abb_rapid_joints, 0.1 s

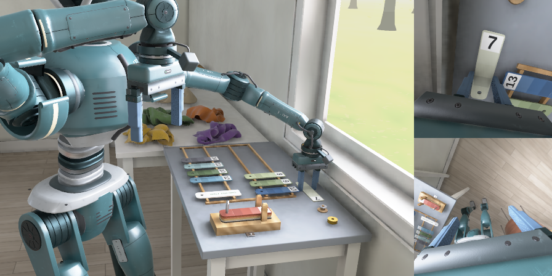R joints 130 45 -100 109 -58 98 -116, 376 -179 412, 0 0 -100, 0 -100 0, 110. L joints 55 65 -77 57 -92 67 -55, 439 571 12, 0 0 -100, -71 -70 0, 39. Torso joints 466. Base. Camera 869 -810 668, -49 81 -33, 85 53 3
T_ROB_R: MoveAbsJ [129.8,45.5,-100.4,109.3,-57.9,98.2,-116.3], vmax, fine, tool0;
T_ROB_R: g_MoveTo 110.0;
T_ROB_L: MoveAbsJ [54.8,65.4,-76.6,56.8,-91.7,66.6,-55.3], vmax, fine, tool0;
T_ROB_L: g_MoveTo 39.1;
Set_torso [466.1];
Set_base [0.0,0.0,0.0];

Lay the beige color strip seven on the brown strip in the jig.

T_ROB_R: MoveAbsJ [129.8,45.5,-100.4,109.4,-57.9,98.2,-116.3], vmax, fine, tool0;
T_ROB_L: MoveAbsJ [55.7,66.8,-76.4,59.3,-92.2,67.8,-54.0], vmax, fine, tool0;
T_ROB_L: g_MoveTo 32.1;
Set_base [-0.1,0.0,0.0];
